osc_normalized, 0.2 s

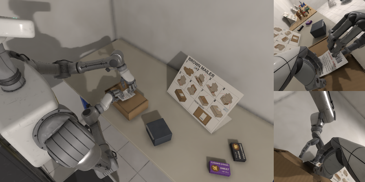R 518 106 961, 86 -6 -50, 50 -4 87, 19, tips 15 31 135, 25 67 135, 7 67 135, -11 67 131. L 601 127 949, -1 14 -99, -9 99 14, 39, tips 14 -23 134, 25 -77 135, 6 -79 135, -11 -79 132. Base. Camera 27 -559 1890, 47 49 -73, 71 -71 -1

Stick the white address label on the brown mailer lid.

[-0.015, -0.004, 0.003, 0.000, 0.000, 0.000, 0.67, 0.001, 0.008, -0.001, 0.000, 0.000, 0.000, 0.000, 0.000, 0.000, 0.000, 0.000, 0.000, 0.000, 0.000, 0.000, 0.000, 0.000, 0.000, 0.10, 0.000, 0.000, 0.000, 0.000, 0.000, 0.000, 0.000, 0.000, 0.000, 0.000, 0.000, 0.000, 0.000, 0.000, 0.000]
